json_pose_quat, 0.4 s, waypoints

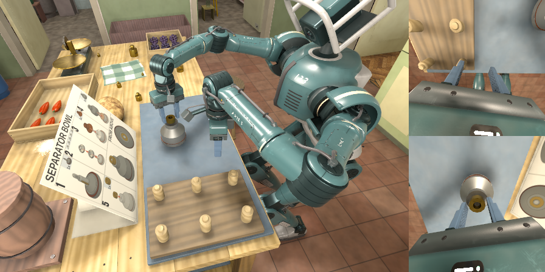R 556 -10 125, 0 1 -100, 90 43 1, 44. L 408 193 161, 0 2 -100, -11 -99 -2, 57. Base. Camera 486 682 676, -6 -72 -69, -99 11 -3
{"right": {"position": [0.556, -0.010, 0.125], "rotation": [0.001, -0.532, -0.847, -0.004], "gripper": 0.044}, "left": {"position": [0.408, 0.193, 0.161], "rotation": [0.008, -0.999, 0.054, -0.001], "gripper": 0.057}, "base": [0.000, 0.000, 0.000]}

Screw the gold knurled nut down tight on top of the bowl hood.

{"right": {"position": [0.556, -0.011, 0.125], "rotation": [-0.004, -0.111, -0.994, -0.002]}, "left": {"position": [0.408, 0.192, 0.162]}}
